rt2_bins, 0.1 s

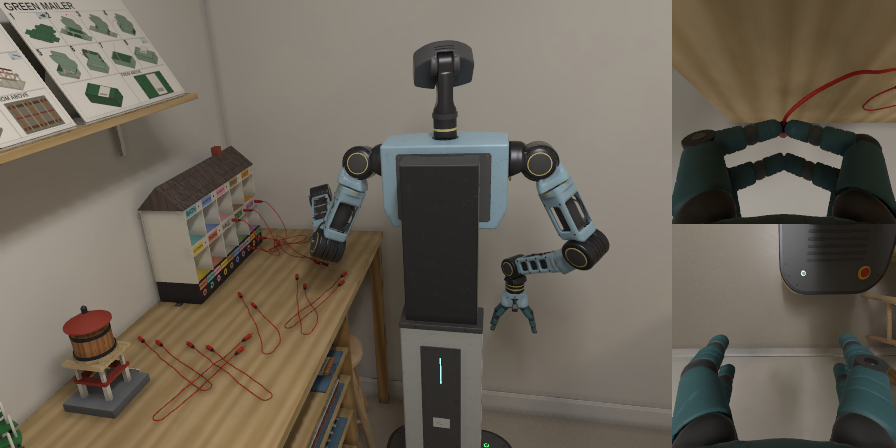R 265 -200 658, 0 0 -100, 0 100 0, 112, tips 19 -66 131, 19 66 131, -19 66 131, -19 -66 131. L 455 448 925, 62 -1 -79, 2 100 0, 2, tips 19 8 109, 19 -10 109, -19 -5 107, -19 5 107. Base. Camera -1376 -122 1681, 89 28 -36, 27 -96 -8

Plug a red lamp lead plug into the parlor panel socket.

0 128 128 128 128 128 128 0 128 128 128 128 128 128 128 128 128 128 128 128 123 132 131 128 135 142 255 128 127 127 128 129 126 128 130 126 128 127 126 128 128 128
